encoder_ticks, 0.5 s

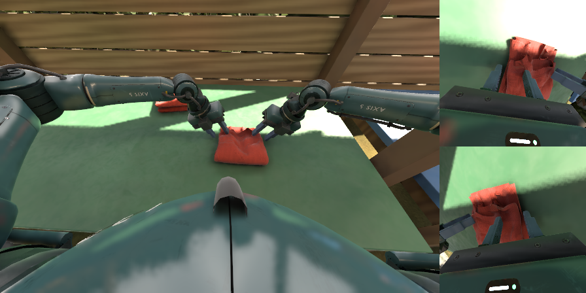R joints 89 50 -100 106 -86 54 -124, 478 -130 42, 16 42 -89, -1 -90 -43, 45. L joints 89 32 -100 98 -87 54 -117, 485 24 40, 11 -44 -89, -5 -90 43, 45. Torso joints 314. Base. Head 3 52. Camera 105 4 435, 62 3 -78, 5 -100 0
3059,2613,912,3249,1067,2662,637,45,3056,2411,915,3158,1056,2658,712,45,314,0,0,2048,2081,2635

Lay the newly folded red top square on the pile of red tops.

3052,2607,900,3249,1059,2640,613,45,3057,2402,893,3157,1049,2634,692,45,316,0,0,2048,2081,2635
